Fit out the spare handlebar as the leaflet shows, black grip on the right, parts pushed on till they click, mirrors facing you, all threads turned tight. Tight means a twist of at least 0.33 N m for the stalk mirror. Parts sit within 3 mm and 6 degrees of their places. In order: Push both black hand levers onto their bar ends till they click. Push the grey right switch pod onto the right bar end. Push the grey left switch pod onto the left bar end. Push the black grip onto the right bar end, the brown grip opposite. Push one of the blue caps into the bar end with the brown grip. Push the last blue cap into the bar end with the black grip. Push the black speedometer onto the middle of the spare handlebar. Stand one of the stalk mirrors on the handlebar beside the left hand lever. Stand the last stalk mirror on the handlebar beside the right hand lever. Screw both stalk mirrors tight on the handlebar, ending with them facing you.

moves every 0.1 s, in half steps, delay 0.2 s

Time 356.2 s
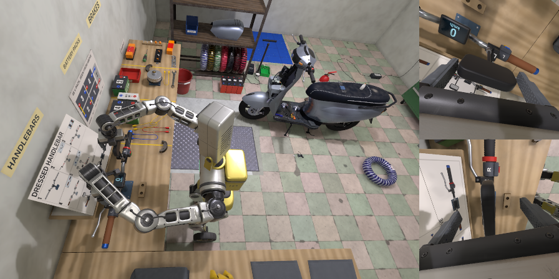C556 R409756395500600500589500545110e467714437 L410757333500600500544500410110e467721293

R500500500500390500500 L500500500500390500500
R499500499500390500500 L500500500500390500500
R500500500500390500500 L500500500500392500500
R500500500500392500500e500500500 L501500501500392500500
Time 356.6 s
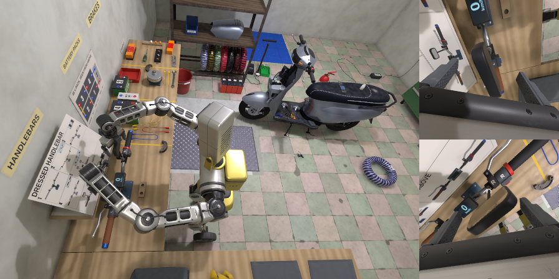C556 R409756395500600500527500596110e466716437 L410757333500600500596500473110e467720293

R499500501500392500500 L500500500500390500500
R500500500500390500500 L500500500500390500500
R500502500500390500500 L500500500500392500500
R500500500500392500500 L500500500500392500500
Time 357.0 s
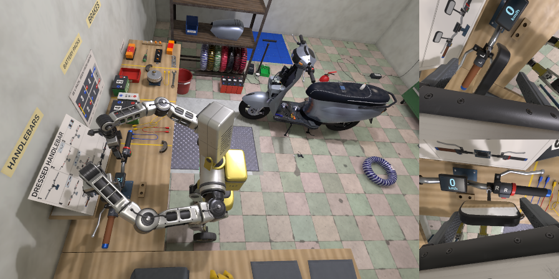C556 R409756395500600500447500585110e466717437 L410756333500600500585500553110e467720293

R500500500500392500500 L500500500500390500500
R500500500500390500500 L500500500500390500500
R500500500500390500500 L500500500500390500500
R500500500500390500500 L500500500500390500500
